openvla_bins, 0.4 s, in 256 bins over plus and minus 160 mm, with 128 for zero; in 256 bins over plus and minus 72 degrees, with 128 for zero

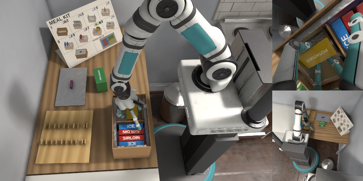R -27 98 1133, 18 53 83, -98 16 10, 60, tips 0 -40 147, 111 -36 130, 21 31 146, -21 31 146, -107 -35 134. Base. Camera 1112, 3 -56 -83

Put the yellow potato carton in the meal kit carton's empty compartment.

128 128 128 128 128 128 107 128 123 128 128 128 128 130 131 128 125 132 128 128 128 128 128 128 128
